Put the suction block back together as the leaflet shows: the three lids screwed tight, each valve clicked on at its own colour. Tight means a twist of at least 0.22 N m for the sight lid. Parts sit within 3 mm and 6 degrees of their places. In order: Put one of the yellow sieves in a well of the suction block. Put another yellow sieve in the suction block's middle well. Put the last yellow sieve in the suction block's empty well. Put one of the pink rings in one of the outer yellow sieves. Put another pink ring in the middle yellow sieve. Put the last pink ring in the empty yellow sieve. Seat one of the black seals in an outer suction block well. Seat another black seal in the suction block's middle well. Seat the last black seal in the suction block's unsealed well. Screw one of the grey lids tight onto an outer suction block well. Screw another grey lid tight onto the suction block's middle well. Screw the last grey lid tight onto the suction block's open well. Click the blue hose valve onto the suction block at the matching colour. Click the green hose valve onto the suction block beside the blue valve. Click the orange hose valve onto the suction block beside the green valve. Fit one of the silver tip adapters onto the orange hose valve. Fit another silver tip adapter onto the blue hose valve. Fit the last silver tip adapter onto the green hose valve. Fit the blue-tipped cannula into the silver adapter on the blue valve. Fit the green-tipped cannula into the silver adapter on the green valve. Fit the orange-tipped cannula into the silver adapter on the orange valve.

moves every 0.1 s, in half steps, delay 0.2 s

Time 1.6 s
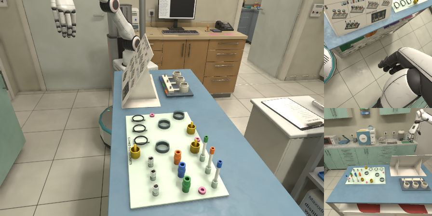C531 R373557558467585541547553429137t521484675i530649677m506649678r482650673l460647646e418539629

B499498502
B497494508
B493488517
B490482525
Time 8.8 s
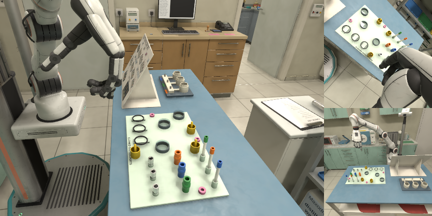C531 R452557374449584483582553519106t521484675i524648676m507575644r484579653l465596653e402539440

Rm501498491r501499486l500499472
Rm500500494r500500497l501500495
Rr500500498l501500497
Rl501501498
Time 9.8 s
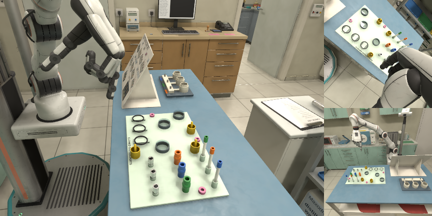C531 R452557374449585484582553519099t521484675i522646676m509562606r486557594l470555585e402539440

R497496500502526482500i500488500
R497496500502528479500i500488500
R498498501502530479500t499503498i499487500
R510506507500530480500t500508499i500488500
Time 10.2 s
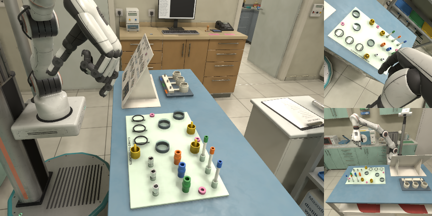C531 R452557374454588491588546509072t522500678i522626678m509562606r486557594l470556585e397536443

R523514515499528478500t500511500i500488500
R545526532496524481500t500512500i500488500
R564536545496522484500t500512500i500488500
R577544553495518486500t500511500i500488500
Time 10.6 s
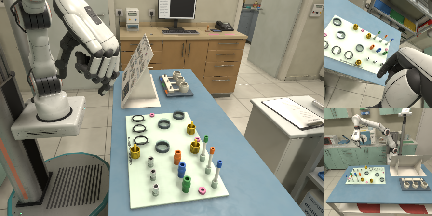C531 R455560376467594501594533489057t521508676i522610678m509562606r486557594l470556585e390530450

R579546554493516487500t500511500i500488500
R580548556492516486500t500511500i500488500
R580548556494516485500t500511500i500494500
R577546553495516486500t500512500i500495500
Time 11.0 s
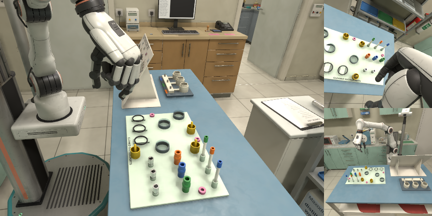C531 R470569385475597503593525474036t521522677i522595678m509562606r486557594l470556585e387526460

R577548553495516486500t500511500i500498500
R579548554495516486500t500511500
R580548556495516486500t500502499i500497499
R579548554495516486500t501510497i502488496m500500497r500501497l501500498
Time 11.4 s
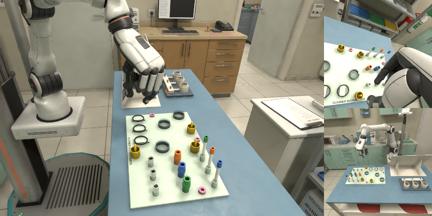C531 R488579396483599502591517462018t521536677i522588678m509562606r486557594l470556585e387525465

R579550554495516486500t500503500i499500500m500500499r500501500l501500500
R579548554495514486500t500502501i499504501m500500501
R579548554495514486500t499499502m500500502r500500501l500500501
R579550554495516486500t500501500i500499500
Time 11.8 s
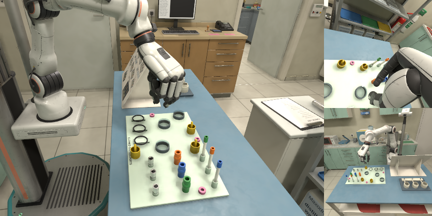C531 R506590407491600501586508451005t522545675i523580676m509562604r486557592l470556584e390525468

R576550554495516486500t501511497i502489497m500500496r500500497l500500497
R572546552495514489500t500502500i500501500m500500499r500500501l501500500
R566540546495512489500m500500501r500500501
R549528534496510491500m500500502
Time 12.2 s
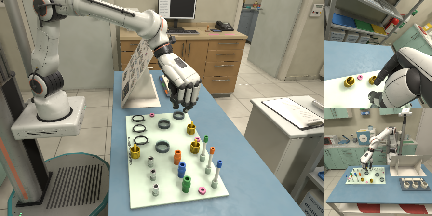C531 R523601417499600499580500441005t522546676i523583677m509562605r486557593l470556584e398527470

R528518522498506494500
R513506511499502496500
hold
R498498501
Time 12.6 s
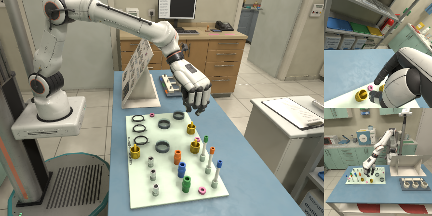C531 R534608424504600496576495435007t522546677i522586678m509562606r486557594l470556585e405530471

hold
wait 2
R496498501
R496496501
hold
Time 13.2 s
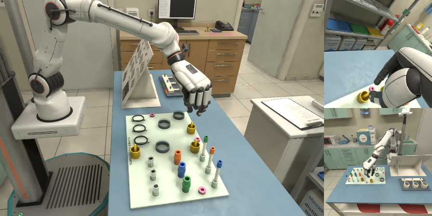C531 R535608425505600496575494435007t522546677i522586678m509562606r486557594l470556585e405530471

hold
R497498500
hold
R497502500
R497512500
R496524498
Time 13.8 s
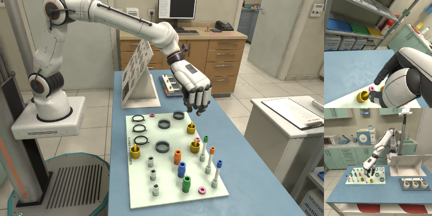C531 R535608425505600496575494435007t522546677i522586678m509562606r486557594l470556585e405530471

R495536496
R495540496
R496540498
R497532500
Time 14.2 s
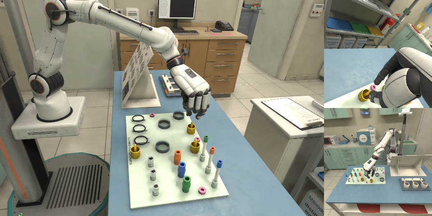C531 R535613424505600496575494435007t522546677i522586678m509562606r486557594l470556585e406530471

R497524500
R497514500
hold
hold
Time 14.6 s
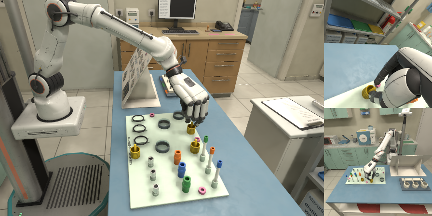C531 R534621424505600496575494435007t522546677i522586678m509562606r486557594l470556585e407531470

hold
Rt500506500i500496500
hold
hold
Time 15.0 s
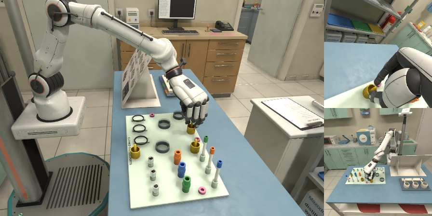C531 R534621424505600496575494435007t522546677i522586678m509562606r486557594l470556585e407531470

Rt500505500i501496500
Rt500504500
Rt499505500i500496500
Rt500501499i500499499
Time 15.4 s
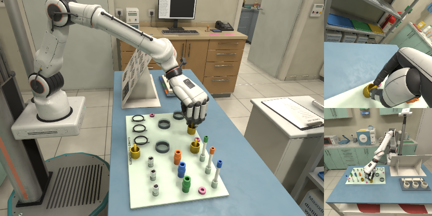C531 R534621424505600496575494435000t522553677i523581678m509562605r486557594l470556585e407531470

Rt500505498i500495498m500500498r500500498l500500499
Rt501509497i501491497m500499495r500500496l500500496
Rt501511497i502490497r500500496l501500496
Rm500500495r500500496l501501496
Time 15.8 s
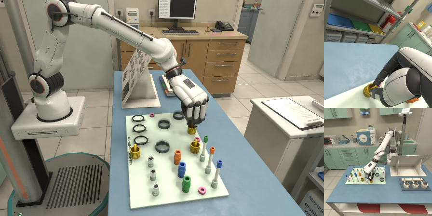C531 R534621424505600496575494435000t521554676i523580678m509562604r486557593l470556584e407531470

Ri502490497m500500495r500500496l501501496
R498494501r500500496
R498484501m500500496r500501496l500501497
R498468501m500500496r500501496l500501497
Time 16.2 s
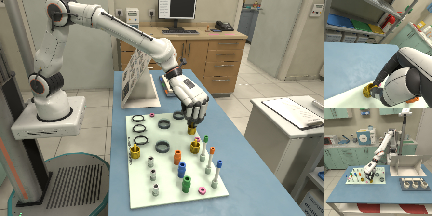C531 R534621424505600496575494435000t522555676i523579678m509562598r486557587l470557578e407531470

R497454500
R497450500m500500496r500501496l500501497
R497460500
R498476501m500501497r499501497l500501498
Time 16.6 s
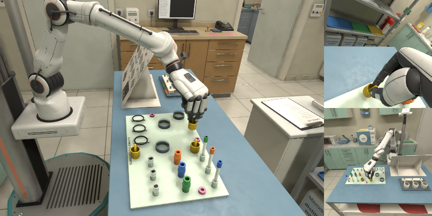C531 R534614424505600496575493435000t522555676i523579678m509562594r486558583l470558575e406531471

R498488501m500501497r499502498
hold
hold
hold
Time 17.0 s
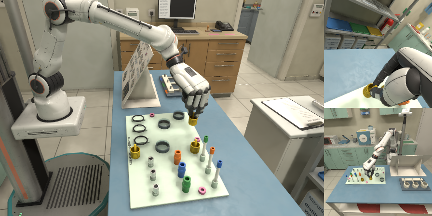C531 R534610424505600496575494435000t522555676i523579678m509563590r486559580l469559573e405530471

R497496512
R495492528
R493486555
R491482580
R491478597
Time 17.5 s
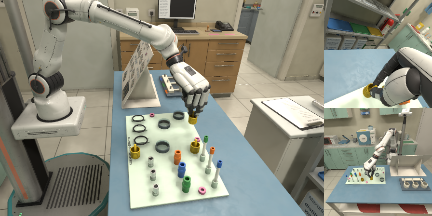C531 R534609427505600496575494435000t522555676i523579678m509563589r486560580l469559573e404530472

R490476603
R490480606
R491482607501500502500
R491486607t502510497m500501500r500502499
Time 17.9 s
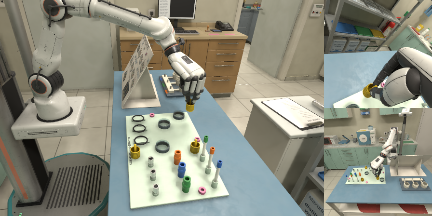C531 R533606446505600496575493434000t522555676i523579678m509563589r486560580l469559573e400527478

R491486610
R489488611
R490492609
R491496607
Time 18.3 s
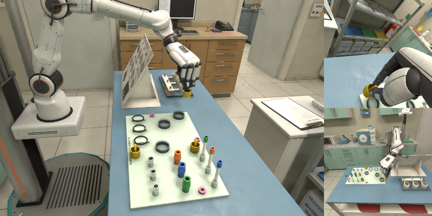C531 R532602470505600495575493434000t522555677i523579678m509564589r486561579l469559573e398527483

R491498610
R491498610
R491500610
R491500607
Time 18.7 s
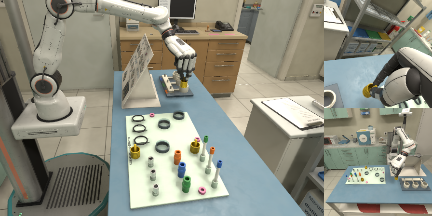C531 R530601493505600495575493434000t522555677i523579678m509564589r486561579l469559573e399527489

R490500606
R490498606504498502500
R491498607
R490500606
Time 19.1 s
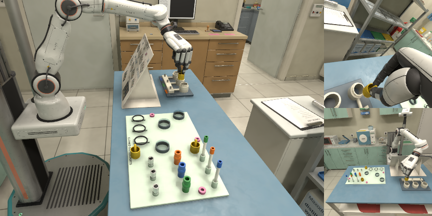C531 R529602517505600495575494434000t522555677i523579678m509564589r486561579l469559573e403530497

R490500603
R493498599
R493498589
R494500561
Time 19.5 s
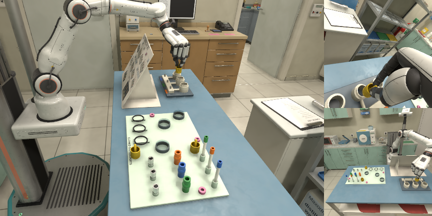C531 R527602541504600497575495435000t522555677i523579678m509564589r486561579l469559573e408535506

R496498535
R498498514
hold
hold
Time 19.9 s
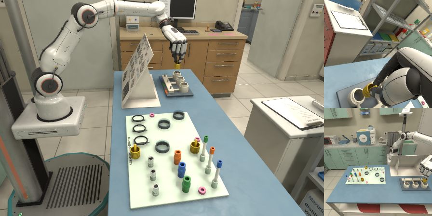C531 R526602556504600496576495435000t522555677i523579678m509564589r486561579l469559573e412541514

hold
hold
hold
R499496496
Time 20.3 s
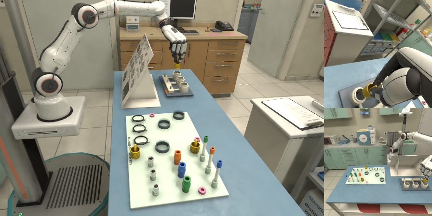C531 R526602556504600497576495435000t522555677i523579678m509564589r486561579l469559573e412541514

hold
R499496496
hold
R498498497
hold
R499502498
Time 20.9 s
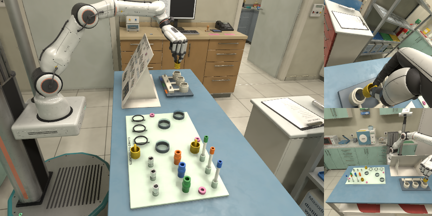C531 R526602556504600497576495435000t522555677i523579678m509564589r486561579l469559573e412541514

R500506500
R501514504
R500520507
R499520508
R499514506
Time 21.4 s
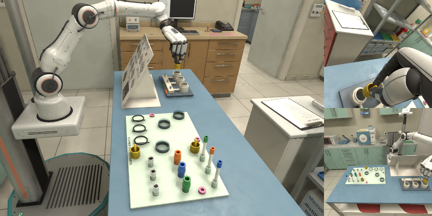C531 R527603557504600497576495435000t522555677i523579678m509564589r486561579l469559573e413541515

R500510503499500498500
R499508498
R498508497
R498510497
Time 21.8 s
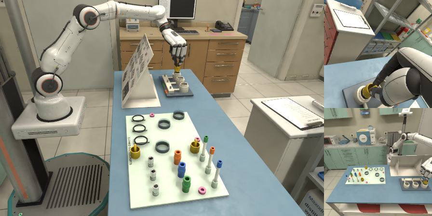C531 R527607558504600497576495435000t522555677i523579678m509564589r486561579l469559573e414542516

R499510498
hold
hold
hold
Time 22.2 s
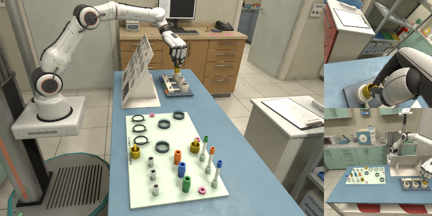C531 R527610558504600496576495435000t522555677i523579678m509564589r486561579l469559573e414543516

R498506497
R498516497
R498526497
R499532498
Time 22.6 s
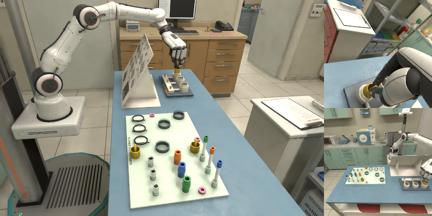C531 R527611558504600496576495435000t522555677i523579678m509564589r486561579l469559573e414543516

R499530498
R498522497
R498510497
hold
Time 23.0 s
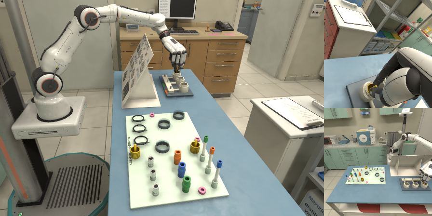C531 R527618558504600496576495435000t522555677i523579678m509564589r486561579l469559573e414543516

hold
Rt500505498i500495498
Rt500499500i500499500
Ri500501500
Rt500498500i500502500
